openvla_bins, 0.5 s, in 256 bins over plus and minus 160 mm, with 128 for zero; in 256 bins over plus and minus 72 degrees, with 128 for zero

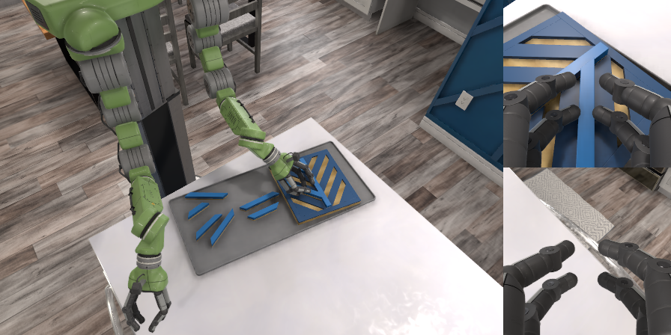R -266 393 942, -6 99 9, -100 -7 4, 22, tips 18 -19 147, 18 19 147, -18 18 146, -18 -18 147. L 183 65 1259, 72 62 31, -40 73 -55, 21, tips 18 19 146, 18 -19 147, -18 -14 146, -18 14 146. Base. Camera 1108, 1 -60 -80

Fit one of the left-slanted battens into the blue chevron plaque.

128 128 128 128 128 128 45 128 128 128 128 128 128 128 128 128 128 128 128 128 131 132 128 128 128 43 128 128 128 128 128 128 128 128 128 128 128 128 128 128 128
